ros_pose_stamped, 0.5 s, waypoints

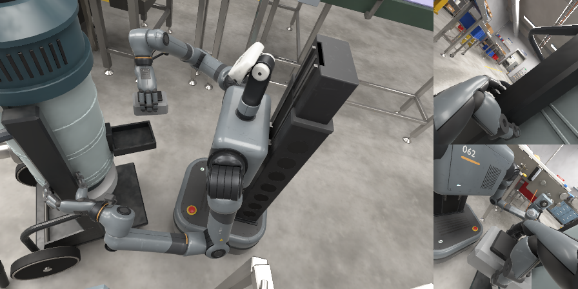R 403 -95 689, -1 0 -100, -40 91 1, 74, tips 16 0 124, 28 91 125, 6 91 125, -17 91 121. L 553 288 639, 69 -73 1, -73 -69 -1, 65, tips 18 -5 124, 27 -87 124, 6 -87 125, -16 -88 121. Camera 137 597 1416, -2 -61 -79, -97 -18 17
right_pose: {position: {x: 0.4034, y: -0.0953, z: 0.6885}, orientation: {x: 0.207, y: -0.978, z: -0.002, w: 0.004}}
right_gripper: {position: 0.0742}
right_thumb: {thumb_x: 0.0164, thumb_y: 0.0002, thumb_z: 0.1239}
right_index: {index_x: 0.0276, index_y: 0.0906, index_z: 0.1247}
right_middle: {middle_x: 0.0056, middle_y: 0.0911, middle_z: 0.1250}
right_ring: {ring_x: -0.0166, ring_y: 0.0913, ring_z: 0.1213}
left_pose: {position: {x: 0.5528, y: 0.2876, z: 0.6393}, orientation: {x: 0.646, y: -0.281, z: 0.653, w: 0.278}}
left_gripper: {position: 0.0654}
left_thumb: {thumb_x: 0.0175, thumb_y: -0.0050, thumb_z: 0.1238}
left_index: {index_x: 0.0272, index_y: -0.0868, index_z: 0.1245}
left_middle: {middle_x: 0.0056, middle_y: -0.0869, middle_z: 0.1246}
left_ring: {ring_x: -0.0162, ring_y: -0.0877, ring_z: 0.1210}

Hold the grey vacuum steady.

right_pose: {position: {x: 0.4194, y: 0.0078, z: 0.6921}, orientation: {x: 0.277, y: -0.961, z: -0.003, w: 0.000}}
right_gripper: {position: 0.0595}
right_thumb: {thumb_x: 0.0186, thumb_y: 0.0386, thumb_z: 0.1215}
right_index: {index_x: 0.0256, index_y: 0.0666, index_z: 0.1234}
right_middle: {middle_x: 0.0056, middle_y: 0.0781, middle_z: 0.1236}
right_ring: {ring_x: -0.0158, ring_y: 0.0856, ring_z: 0.1213}
left_pose: {position: {x: 0.5525, y: 0.2874, z: 0.6395}, orientation: {x: 0.647, y: -0.279, z: 0.653, w: 0.278}}
left_gripper: {position: 0.0504}
left_thumb: {thumb_x: 0.0221, thumb_y: -0.0451, thumb_z: 0.1168}
left_index: {index_x: 0.0262, index_y: -0.0649, index_z: 0.1225}
left_middle: {middle_x: 0.0056, middle_y: -0.0747, middle_z: 0.1224}
left_ring: {ring_x: -0.0173, ring_y: -0.0819, ring_z: 0.1210}
